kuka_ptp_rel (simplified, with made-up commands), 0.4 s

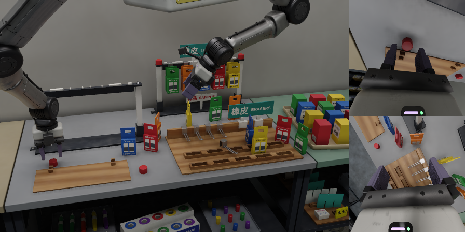R joints -21 54 -62 131 -25 -47 48, 131 -163 1087, 45 38 -81, 64 -77 0, 94. L joints 39 35 -99 71 52 -44 28, 377 263 900, -1 0 -100, -46 -89 0, 45. Torso joints 717. Base. Camera -715 779 1583, 63 -65 -43, -72 -70 0

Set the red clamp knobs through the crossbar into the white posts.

L: PTP_REL {A1 -0.13, A2 -0.28, A3 0.03, A4 -0.51, A5 0.10, A6 0.18, A7 -0.20}
